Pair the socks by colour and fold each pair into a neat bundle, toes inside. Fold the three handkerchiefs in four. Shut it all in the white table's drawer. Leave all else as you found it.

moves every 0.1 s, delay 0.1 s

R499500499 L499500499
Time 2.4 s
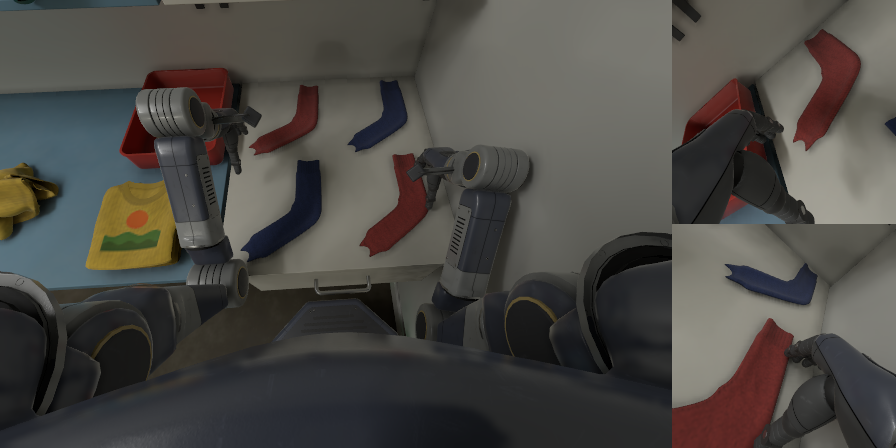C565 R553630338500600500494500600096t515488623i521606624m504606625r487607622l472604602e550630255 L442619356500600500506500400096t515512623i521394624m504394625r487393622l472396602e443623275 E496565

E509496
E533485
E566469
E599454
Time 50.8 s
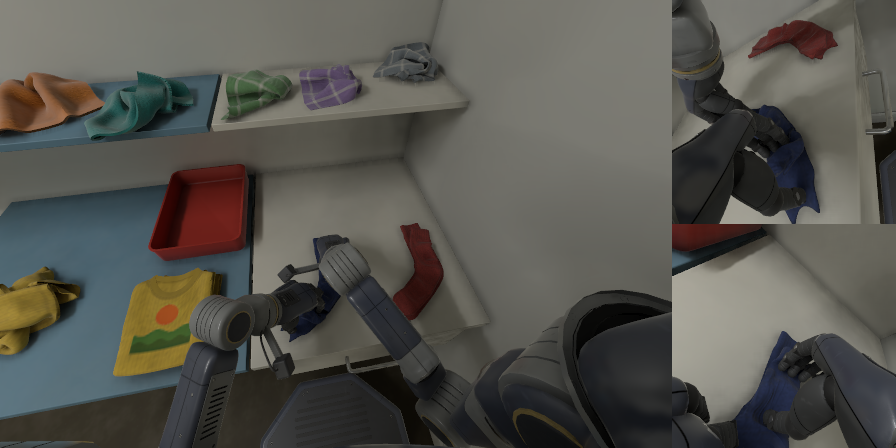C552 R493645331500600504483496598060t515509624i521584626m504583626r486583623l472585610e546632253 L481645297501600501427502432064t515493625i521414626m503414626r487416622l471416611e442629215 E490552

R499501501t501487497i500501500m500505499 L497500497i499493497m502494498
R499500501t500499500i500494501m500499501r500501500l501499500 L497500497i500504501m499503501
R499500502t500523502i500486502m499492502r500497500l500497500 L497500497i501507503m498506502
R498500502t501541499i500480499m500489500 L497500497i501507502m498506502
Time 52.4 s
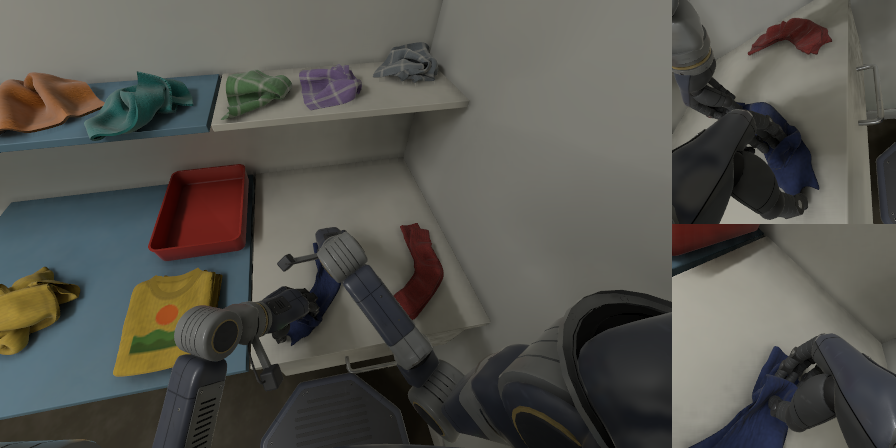C552 R492645336499600503482496598020t516530623i521563625m504567625r487562622l472564609e544632257 L477645294501600501427502432068t515495624i521412625m504412625r488412622l472410609e443628209 E490552

L499501498m500502500
Ri500500501
hold
hold
R499498499m500499501r500499500l500499500 L499496499
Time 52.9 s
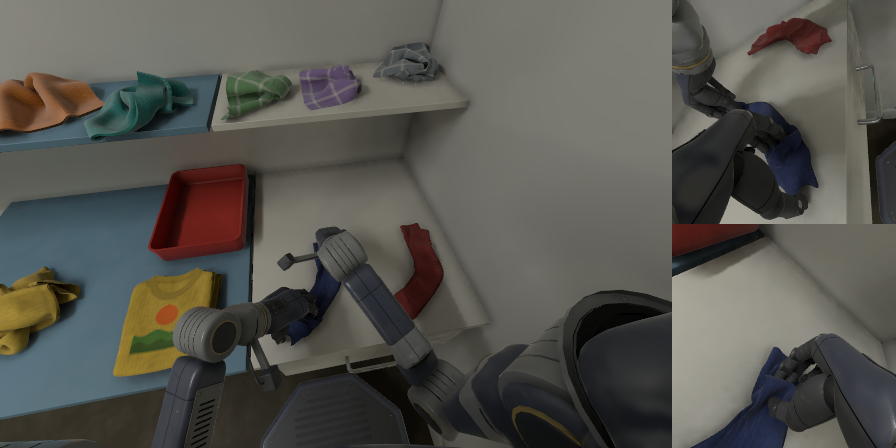C552 R492645336499600503483496598021t516529624i521563625m504566625r487560622l472562609e544631258 L477645294501600501427502432067t515495624i522412626m504413625r488412622l472410609e443627209 E490552

R499493499 L499492499m499500500
R499488499i500499500 L499488499i499500499
R500485499t500501500m500499500r500499500l500499500 L499485499m500499500
R502484499t500498500i500505500m500503500r500509500l500509500 L498484499
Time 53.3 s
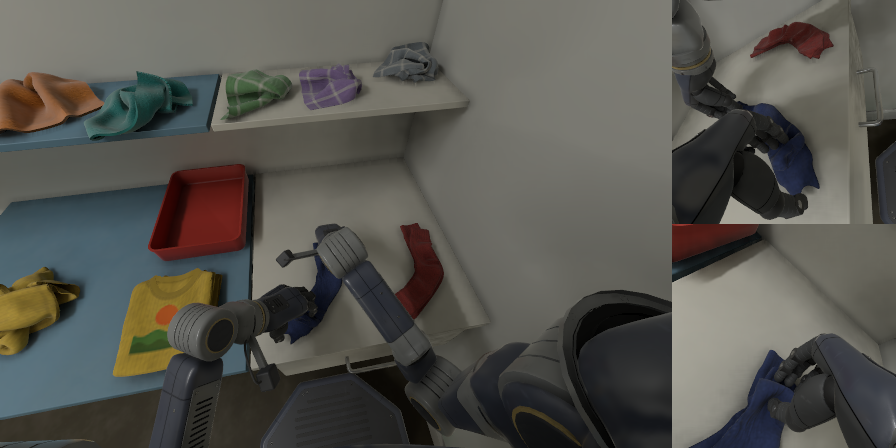C552 R493643333500600503481497598022t515528624i521563626m504565626r487559622l472561609e545633256 L478643290501600501428502431066t515495624i521414626m504413625r488412622l472410609e445630206 E490552

R505485500t500489500i500514500m500511500r501513500l500515501 L496486498i500499500
R509486501t500481500i500522500m500516500r501519500l500522501 L494487498
R512487501t500481500i500520500m500517500r500521500l500518500 L492488498
R514488501m500513500r500516500l501511499 L491489498
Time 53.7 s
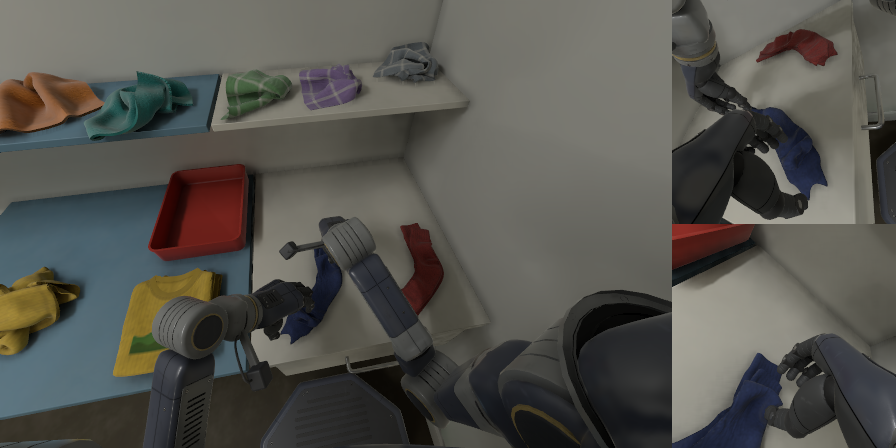C552 R496634337499600503483497598049t515515624i521579626m504578626r488575622l472580611e541631261 L475634293501600501427502432067t515494624i521412625m504413625r488412622l472410609e443629216 E490552

R516490502 L490490498
R515493502l501503500 L491493497
R511495501 L492496497
R506497500l500502500 L495498498
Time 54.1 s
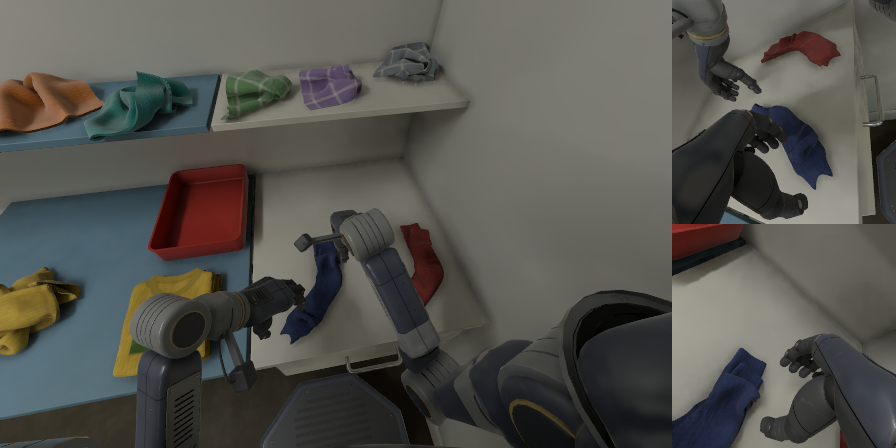C552 R502630338499600503483497598067t515506624i521588626m504588626r488588622l473588609e542631262 L471630292501600501427502432067t515494624i521412625m504413625r488412622l472410609e443630219 E490552

Rl500502500
hold
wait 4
R498500499
L499500499
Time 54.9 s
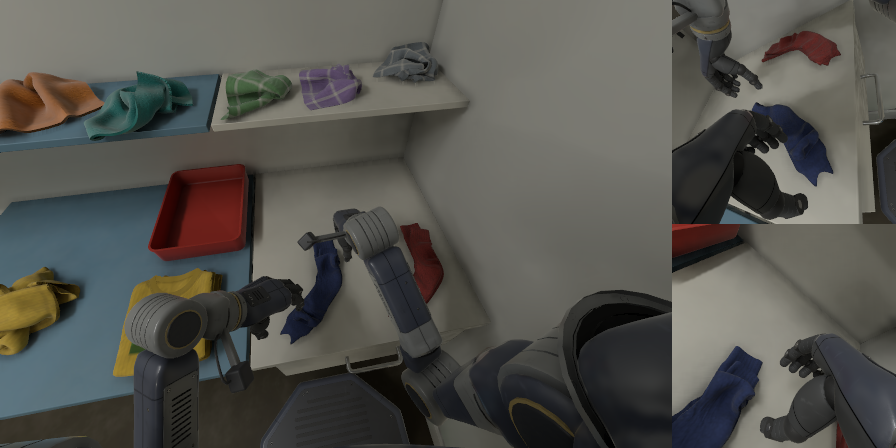C552 R504630338500600503483497598067t515506624i521588626m504588626r488588622l473590609e542631262 L470630292501600501427502432067t515494624i521412625m504413625r488412622l472410609e444630219 E490552

R499500499
hold
R499500499t500505500i500497500m500496500r500496500l500495500 Lt500495500i500505500m500504500r500504500l500505500
R495502502499501500500t500513500i500489500m500488500r500488500l500487500 L494499499t500487500i500512500m500512500r500512500l500513500
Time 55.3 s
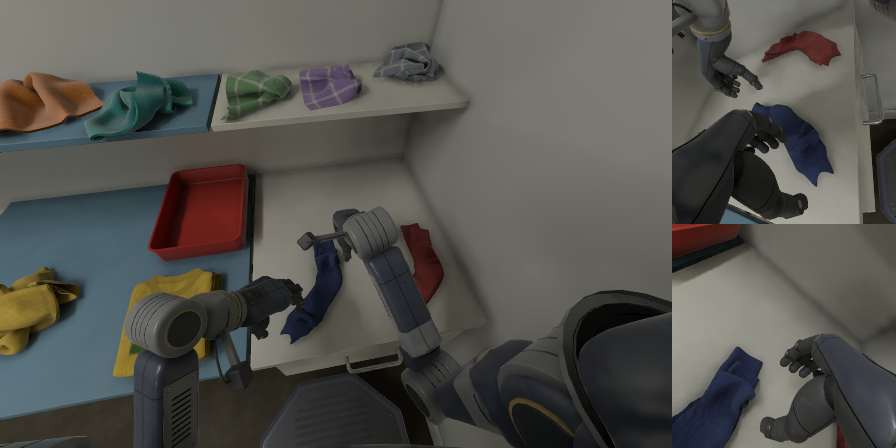C552 R503630338500600503482497598067t515506624i521588626m504588626r488588622l473590609e542631262 L470630292501600501427502432067t515494624i521412625m504413625r488412622l472411609e444630220 E490552

R490504506498501499500i500489500m500488500l500487500 L489498500t500487500i500512500m500512500l500512500
R486506508497501499500t500511500i500489500m500487500r500488500l500488500 L484498501500499499500t500488500i500512500m500512500r500512500l500511500
R484508509497501499500t500509500i500490500m500494500r500495500l500494500 L480497502t500492500i500505500m500505500r500505500l500505500
R485509509496502500500t500502500i500494500m500494500r500495500l500495500 L479497503500499500500t500498500i500505500m500505500r500505500l500503500
